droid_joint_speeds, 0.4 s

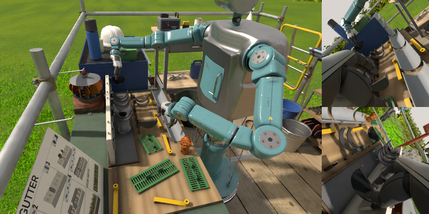R joints 74 32 -38 25 91 -91 -118, 602 -358 913, 26 10 -96, -12 99 7, 0, tips 17 39 124, 18 54 126, 6 45 63. L joints 36 51 -44 118 83 -53 -35, 400 117 903, 6 -25 -97, -23 94 -26, 63, tips 15 -7 125, 21 -86 125, 4 -86 125. Torso joints 312. Base. Camera 616 786 1456, -22 -79 -57, -97 25 4

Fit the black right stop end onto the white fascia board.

[-0.01, 0.02, 0.01, 0.07, 0.00, -0.01, 0.04, 1.00, 0.000, -0.015, 0.003, 0.000, 0.017, 0.003, 0.000, 0.000, 0.000, 0.00, 0.00, 0.00, 0.00, 0.00, 0.00, 0.00, 0.34, 0.000, 0.000, 0.000, 0.000, 0.000, 0.000, 0.000, 0.000, 0.000, 0.000, 0.000, 0.000, 0.000]
